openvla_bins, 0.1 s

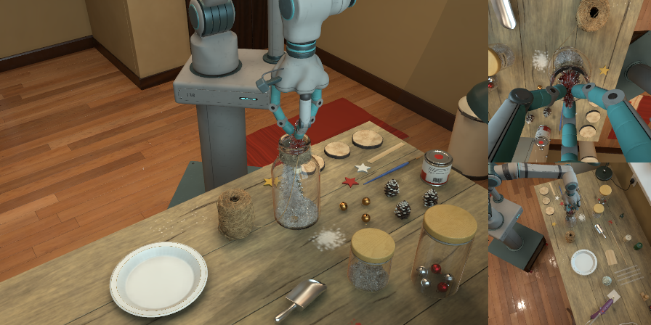R 119 -77 1152, 2 81 58, -16 -57 81, 12, tips 0 -17 178, 13 7 179, -14 8 178. Camera 889, -4 -80 -59

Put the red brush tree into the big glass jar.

128 129 128 128 128 128 0 128 129 127 126 127 126 130 127 127
